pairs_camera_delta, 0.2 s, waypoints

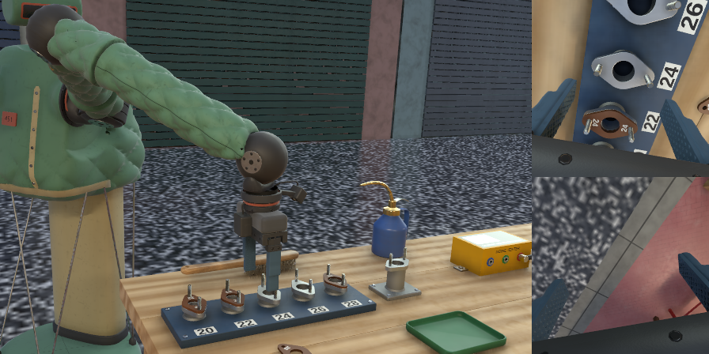R -783 -186 1256, -4 97 22, 94 11 -32, 110. L -10 170 980, -1 97 23, 43 21 -88, 85. Camera 454, 4 -98 -22

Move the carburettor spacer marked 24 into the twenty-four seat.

R: position x=+0 y=+0 z=+0 rotation rx=-0.1 ry=+0.0 rz=+0.0 | L: position x=-32 y=+7 z=-14 rotation rx=-0.4 ry=-0.2 rz=+1.0
